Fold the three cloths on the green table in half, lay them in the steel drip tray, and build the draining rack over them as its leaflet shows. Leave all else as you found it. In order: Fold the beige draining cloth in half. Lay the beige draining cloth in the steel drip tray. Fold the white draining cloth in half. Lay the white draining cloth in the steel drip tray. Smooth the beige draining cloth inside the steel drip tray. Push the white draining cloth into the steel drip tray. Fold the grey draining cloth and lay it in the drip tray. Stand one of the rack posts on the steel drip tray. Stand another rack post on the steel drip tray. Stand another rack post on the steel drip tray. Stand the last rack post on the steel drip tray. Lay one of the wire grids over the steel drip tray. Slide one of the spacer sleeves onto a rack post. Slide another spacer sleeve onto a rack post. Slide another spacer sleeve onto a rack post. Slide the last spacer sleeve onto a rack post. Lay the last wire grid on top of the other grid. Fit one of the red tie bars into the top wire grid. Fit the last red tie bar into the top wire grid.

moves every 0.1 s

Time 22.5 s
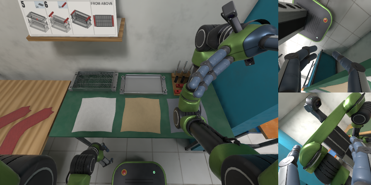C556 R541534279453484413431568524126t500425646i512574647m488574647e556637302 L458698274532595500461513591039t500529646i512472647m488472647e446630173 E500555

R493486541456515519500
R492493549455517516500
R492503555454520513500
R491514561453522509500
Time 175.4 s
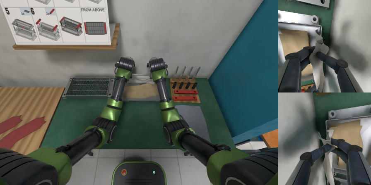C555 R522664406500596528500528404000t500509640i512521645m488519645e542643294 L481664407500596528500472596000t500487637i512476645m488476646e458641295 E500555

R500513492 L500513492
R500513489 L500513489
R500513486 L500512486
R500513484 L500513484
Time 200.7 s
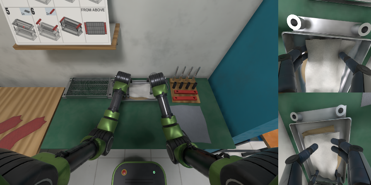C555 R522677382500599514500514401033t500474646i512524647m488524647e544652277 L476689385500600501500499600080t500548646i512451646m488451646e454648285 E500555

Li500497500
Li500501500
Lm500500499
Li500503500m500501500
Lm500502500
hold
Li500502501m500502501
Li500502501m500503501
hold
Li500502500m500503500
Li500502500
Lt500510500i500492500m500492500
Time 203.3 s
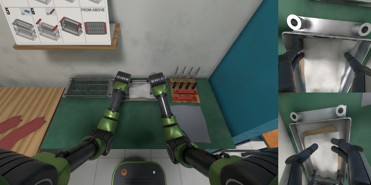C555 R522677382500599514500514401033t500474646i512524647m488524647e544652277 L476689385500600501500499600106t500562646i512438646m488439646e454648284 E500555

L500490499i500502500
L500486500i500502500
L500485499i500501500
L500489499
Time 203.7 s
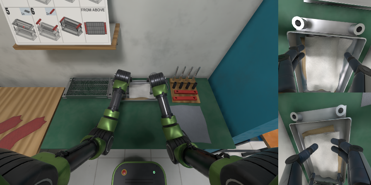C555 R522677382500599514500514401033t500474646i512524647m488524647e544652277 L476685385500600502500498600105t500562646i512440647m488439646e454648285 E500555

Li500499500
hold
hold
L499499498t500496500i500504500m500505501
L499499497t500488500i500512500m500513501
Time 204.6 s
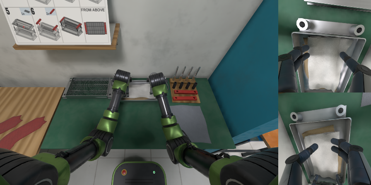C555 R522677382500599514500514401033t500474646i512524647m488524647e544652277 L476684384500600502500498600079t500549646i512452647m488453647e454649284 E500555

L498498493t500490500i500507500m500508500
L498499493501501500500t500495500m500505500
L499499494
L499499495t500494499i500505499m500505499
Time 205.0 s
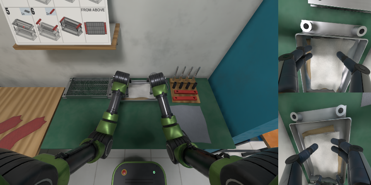C555 R522677382500599514500514401033t500474646i512524647m488524647e544652277 L475683382500600503500497600063t500541646i512460647m488460647e454650281 E500555

Lt500499500i500501500m500501500
L500499497
Lt500502500
Lm500499500
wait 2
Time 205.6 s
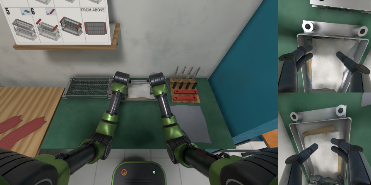C555 R522677382500599514500514401033t500474646i512524647m488524647e544652277 L475683381500600503500497600061t500540645i512461647m488461647e453650281 E500555

hold
L500501499
L500504499
L500507499
L500508499
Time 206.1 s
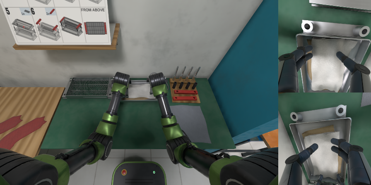C555 R522677382500599514500514401033t500474646i512524647m488524647e544652277 L475685381500600503500497600062t500540645i512461647m488461647e453650280 E500555

L500508499
L500508499
L500508499500499500500
L500507499
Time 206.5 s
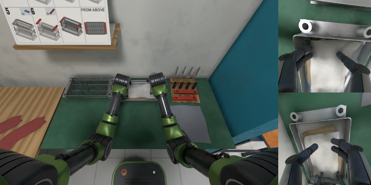C555 R522677382500599514500514401033t500474646i512524647m488524647e544652277 L475687381500600503500497600062t500540645i512461647m488461647e453650280 E500555

hold
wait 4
L500499499t500501500
hold
hold
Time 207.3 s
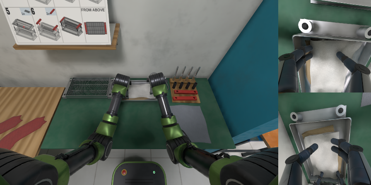C555 R522677382500599514500514401033t500474646i512524647m488524647e544652278 L475688381500600503500497600062t500540645i512461647m488461646e453650280 E500555

L500500499
Lt500507500i500492500m500493500
Lt500515500i500482500m500482500
Lt500515500i500478499m500478499
Li500488500m500480499
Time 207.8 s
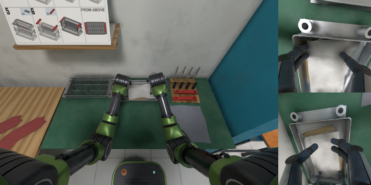C555 R522677382500599514500514401033t500474646i512524647m488524647e544652277 L475688381500600503500497600087t500552646i512448647m488448647e453650280 E500555

Li500494499m500486498
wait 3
Li500499500m500492498
hold
Lm500493498
hold
hold
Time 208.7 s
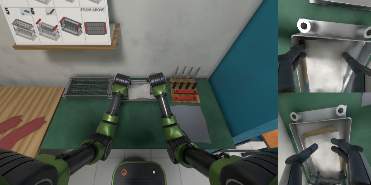C555 R522677381500599514500514401033t500474646i512524647m488524647e544652277 L475688381500600503499497600095t500556645i512445646m488444647e453650280 E500555

Li500500499m500493498
hold
Lm500493499
Li500499500
Lm500494499
Li500499501
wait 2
L500498498
L500496499m500495498
L500492500
L500488500502501500500
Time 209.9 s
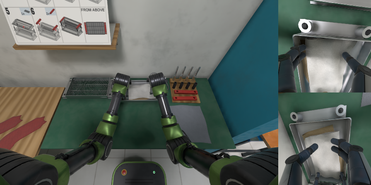C555 R522677381500599514500514401033t500474646i512524647m488524647e544652277 L475686381500600503500497600096t500556645i512444647m488441646e453650280 E500555

L501484500503501500500
L502482499504500500500i500501499m500501500
L503481499505500500500m500504501
L504482498505500500500m500505502
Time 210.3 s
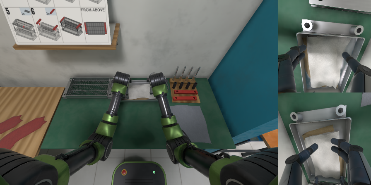C555 R522677382500599514500514401033t500474646i512524647m488524647e544652277 L476681382500600508500492600096t500556645i512445646m488441646e453650280 E500555

L505482498505500500500m500504501
L506483497505500500500i500499500
L506486496504500500500
L506488496503501500500
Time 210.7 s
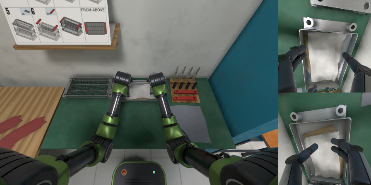C555 R522677382500599514500514401033t500474646i512524647m488524647e544652277 L478676381500599513500487599094t500556645i512445646m488444646e454651278 E500555

L504492497
L502495498501500500500
hold
hold
hold
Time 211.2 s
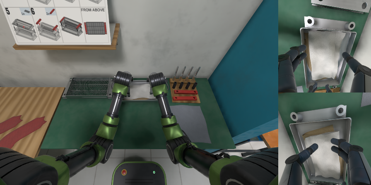C555 R522677382500599514500514401033t500474646i512524647m488524647e544652277 L478674381500599514500486599094t500556645i512444646m488444646e454651278 E500555

R500496491499500500500t500494500i500507500m500507500 L500497492499500500500t500493500i500508500m500507500
R500492483498500500500t500488500i500513500m500513500 L500494484498500500500t500488500i500513500m500513500
R500487473497500500500 L500491474497500500500t500496500i500502500m500501500
R500485466496500500500 L500490467496500500500t500492500i500506500m500506500
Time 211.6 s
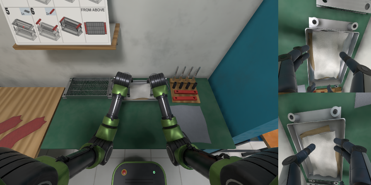C555 R522675377500599512500512401052t500465646i512534647m488534647e545652275 L478673376500599512500488599078t500548645i512453646m488453646e454652275 E500555

R500486459495500500500 L500490461495500500500t500497500i500504500m500504500
R500487455495500500500 L500492457495500500500t500493500i500506500m500506500
R500492451495500500500 L500495454495500500500t500484498i500513499m500513499
R500495449495500500500 L500497451495500500500t500496500i500503500m500503500
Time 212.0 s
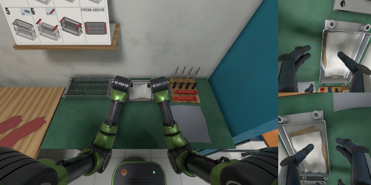C555 R522671363500600507500507400057t500462646i512537647m488537647e546655268 L478670363500600507500493600066t500541645i512458646m488458646e452654268 E500555

R500499447 L500500448t500503500i500499500m500500501
R500500447496500500500 L500501447496500500500m500496501
R500502448 L500503447496500500500
R500503450497500500500 L500504450
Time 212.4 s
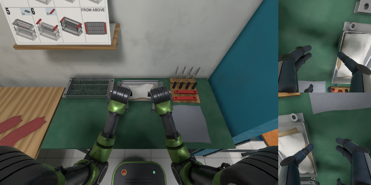C555 R522671345500600503500503400057t500462646i512537647m488537647e550657255 L479670345500600503500497600068t500543645i512458646m488458647e449657257 E500555

R500505453497500500500 L500506453497500501500
R500506457497500499500 L500507457497500500500
R500506463 L500508462497500500500
R500506469498500500500 L500507469
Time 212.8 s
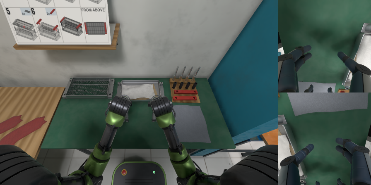C555 R529674334500600501499501400057t500462646i512537647m488537647e561659247 L486674334500600500501500600068t500544645i512458646m488458647e451659249 E500555

R500504480 L500505480
R500502490 L500502490
hold
hold
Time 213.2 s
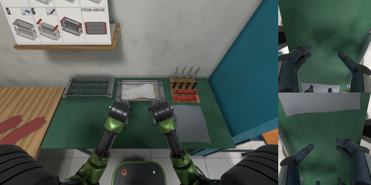C555 R529675329500600500499500400057t500462646i512537647m488537647e563659244 L486675329500600500501500600068t500544645i512458646m488458647e448659245 E500555

hold
B500497500
B500489500
B500478500
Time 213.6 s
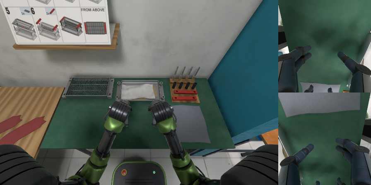C555 R530675329500600499499499400057t500462646i512537647m488537647e565659243 L487675329501600499501501600068t500544645i512458646m488458647e450659245 E500555

B500467500
B500457500
B500448500
B500442500
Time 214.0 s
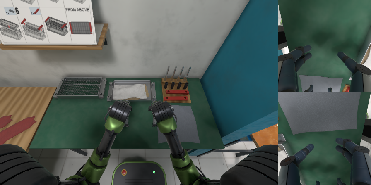C555 R526671324500600499498499400057t500462646i512537647m488537647e560655238 L483671325500600499502501600068t500544645i512458646m488458647e446655241 E500555

B500438500
B500436500
B500435500
B500437500
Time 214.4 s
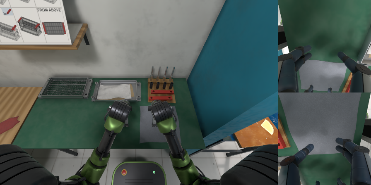C556 R529679323500600499500499400057t500462646i512537647m488537647e564663237 L486679323500600499500501600068t500544645i512458646m488458647e449663239 E500555

B500441500
B500448500
B500456500
B500465500
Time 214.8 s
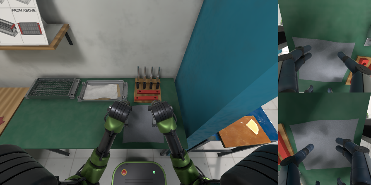C555 R525674324499600499501499400057t500462646i512537647m488537647e559658239 L482674324500600499499501600068t500544645i512458646m488458647e445658240 E500555

B500475500
B500487500
hold
hold
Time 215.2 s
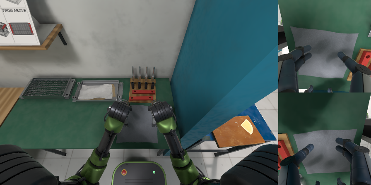C555 R525673326499600499500499400057t500462646i512537647m488537647e559658241 L482673326500600499500501600068t500544645i512458646m488458647e445658242 E500555

hold
hold
hold
R500505499 L501503499
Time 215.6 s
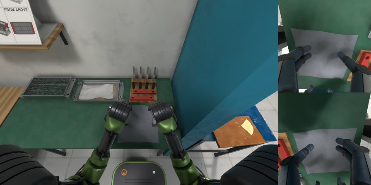C555 R524672324500600499499499400057t500462646i512537647m488537647e558656238 L481672324500600499501501600068t500544645i512458646m488458647e444656240 E500555

R498511499 L498506499
R496518499 L496511498
R495523499 L496513498
R495525499 L496515498
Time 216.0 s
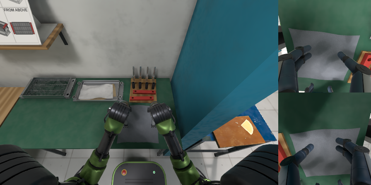C555 R519676325500600499499499400057t500462646i512537647m488537647e555656238 L476674325500600499501501600068t500544645i512458646m488458647e439656240 E500555

R496526498 L497516498
R497523498 L497514498
R497519498 L497511499
R498512499 L498507499
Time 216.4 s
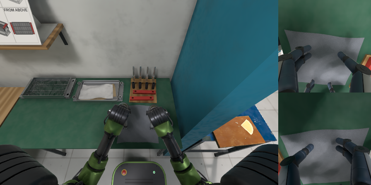C555 R524687326500600499500499400057t500462646i512537647m488537647e563657237 L481681326500600499500501600068t500544645i512458646m488458647e444657238 E500555

hold
hold
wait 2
R500500499
R500501499
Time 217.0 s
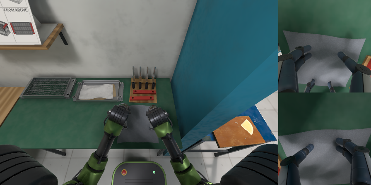C555 R524688326500600499500499400057t500462646i512537647m488537647e564657236 L481682326500600499500501600068t500544645i512458646m488458647e444657237 E500555

R500502499
R500502499
R500503499
R500503499
R500503499
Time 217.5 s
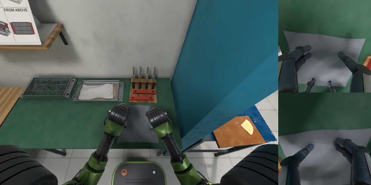C555 R524689326500600499500499400058t500462646i512537647m488537647e564657236 L481682326500600499500501600068t500544645i512458646m488458647e444657237 E500555

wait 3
R500502499
Rt500499500
hold
hold
Rt500505500i500495500m500495500
R500501499
hold
R500502499t500505500i500495500m500495500
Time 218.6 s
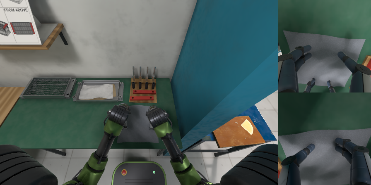C555 R524689326500600499500499400053t500465646i512536647m488535647e564657236 L481682326500600499500501600068t500544645i512458646m488458647e444657237 E500555

Rt500505500i500495500m500495500
Rt500505500
Rt500505500i500495500m500495500
Rt500505500i500495500m500495500
Rt500506500i500495500m500495500
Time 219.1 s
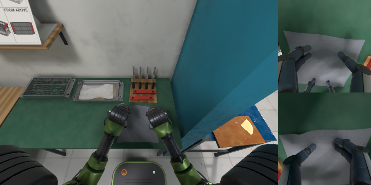C555 R524689326500600499500499400047t500470646i512534647m488533647e564657236 L481682326500600499500501600068t500544645i512458646m488458647e444657237 E500555

R500502500i500495500m500495500
Rt500506500i500495500m500494500
Rt500506500i500495500
Rt500506500i500494500m500499500
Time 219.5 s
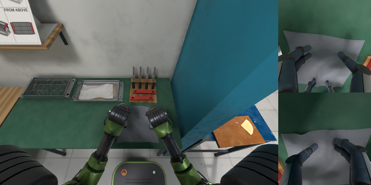C555 R524689326500600499500499400041t500474646i512531647m488533647e564657236 L481682326500600499500501600068t500544645i512458646m488458647e444657237 E500555

R500502499t500506499
Rt500507499i500494499
R500501499t500507499
Rt500505500i500494500
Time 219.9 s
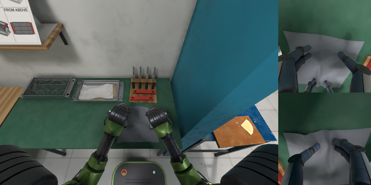C555 R524689326500600499500499400034t500480645i512529647m488532647e564657236 L481682326500600499500501600068t500544645i512458646m488458647e444657237 E500555

R500502500t500505500
Rt500505500i500495500
Rt500506500i500499500
Rt500506500
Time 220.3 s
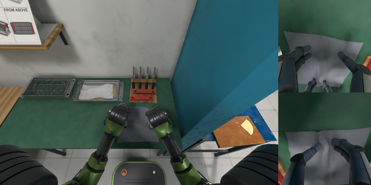C555 R524689326500600499500499400028t500485646i512527647m488532647e564657236 L481682326500600499500501600068t500544645i512458646m488458647e444657237 E500555

Rt500506500
R500502499t500507499
Rt500507499
Rt500508499
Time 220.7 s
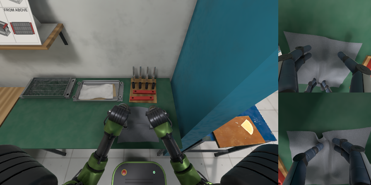C555 R524689326500600500500500400023t500490646i512528647m488532647e564657236 L481682326500600499500501600068t500544645i512458646m488458647e444657237 E500555

Rt500506500
Rt500506500
Rt500504498i500496499m500496499
Rt500513493i500488497m500488497
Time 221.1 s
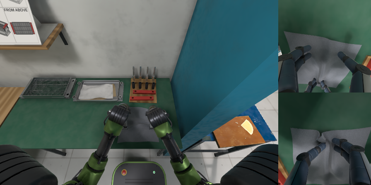C555 R524689326500600500500500400018t500495646i512528647m488532647e564657236 L481682326500600499500501600068t500544645i512458646m488458647e444657237 E500555

Rt500520487i500481494m500481495
Rt500519488i500480494m500482495
Rm500487497
R500501499t500513492
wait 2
